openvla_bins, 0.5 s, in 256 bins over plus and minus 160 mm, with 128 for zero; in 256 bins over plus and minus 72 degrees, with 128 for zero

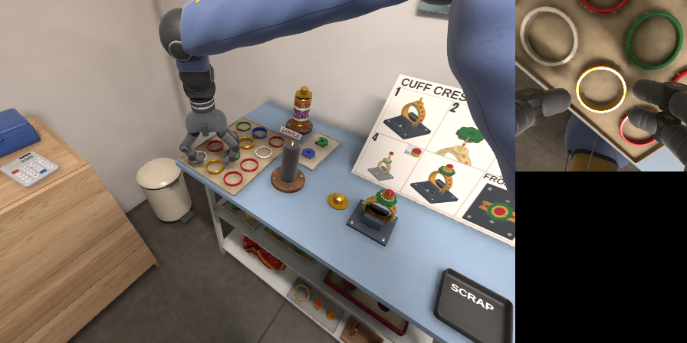R -136 -38 727, 1 71 71, 100 -7 5, 56, tips 0 -40 165, 15 39 167, -15 39 167. Camera 531, 0 -71 -71

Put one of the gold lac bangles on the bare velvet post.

127 142 142 128 128 128 95 128 128 128 128 128 128 128 128 128
